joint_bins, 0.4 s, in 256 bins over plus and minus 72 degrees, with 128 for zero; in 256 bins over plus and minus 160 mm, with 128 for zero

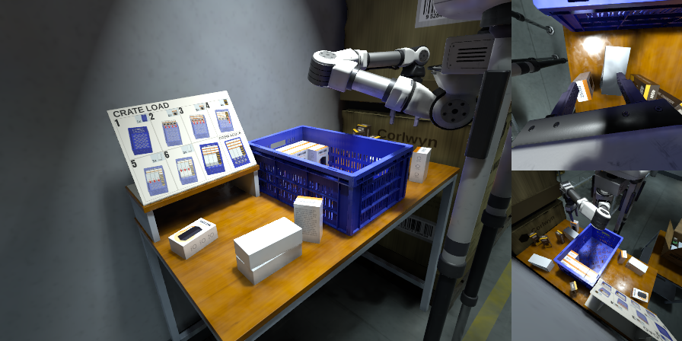R joints -32 107 70 142 59 97 145, 431 -155 1056, -3 18 -98, 98 20 1, 70. Torso joints 674. Base. Camera -55 861 1327, 76 -53 -39, -60 -80 -9

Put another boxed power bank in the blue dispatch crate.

158 130 148 125 138 113 108 163 128 128 128 128
